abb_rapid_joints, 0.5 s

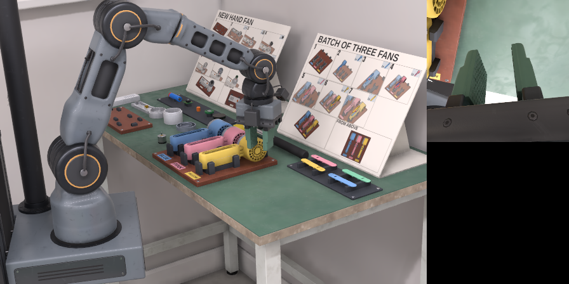R joints -13 17 103 0 60 -40, 485 99 93, 0 0 -100, 80 -60 0, 30. Torso joints 366. Base. Camera 156 -1458 688, 13 93 -35, 99 -16 -6
MoveAbsJ [-13.1,17.0,103.2,0.0,59.5,-39.9], vmax, fine, tool0;
g_MoveTo 30.3;
Set_torso [366.4];
Set_base [0.0,0.0,0.0];

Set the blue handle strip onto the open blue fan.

MoveAbsJ [-6.9,25.4,92.0,-0.1,62.2,-66.6], vmax, fine, tool0;
